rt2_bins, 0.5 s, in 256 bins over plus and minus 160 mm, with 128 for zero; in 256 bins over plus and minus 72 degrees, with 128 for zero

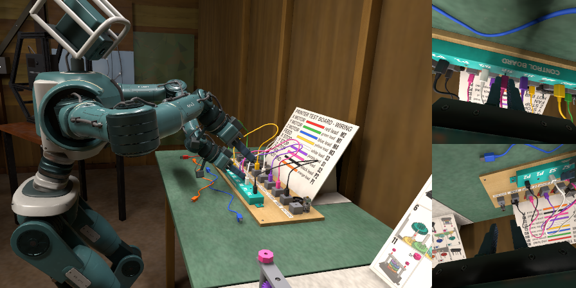R 495 -261 200, 71 0 -71, 0 100 0, 26. L 553 -48 64, 80 0 -60, 1 100 0, 13. Base. Camera 169 -1109 467, 25 93 -25, 97 -25 3

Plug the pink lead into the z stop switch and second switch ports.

0 128 128 128 128 128 128 195 128 128 128 128 132 128 255 128 128 128
